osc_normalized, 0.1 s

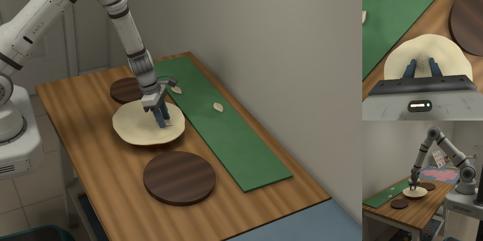R 577 9 55, 29 -22 -93, -61 -79 0, 36. Base. Camera 77 -1245 1125, 32 72 -62, 93 -37 5

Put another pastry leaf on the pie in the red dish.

[0.009, 0.005, 0.103, 0.000, 0.000, 0.000, 0.34, 0.000, 0.000, 0.000]
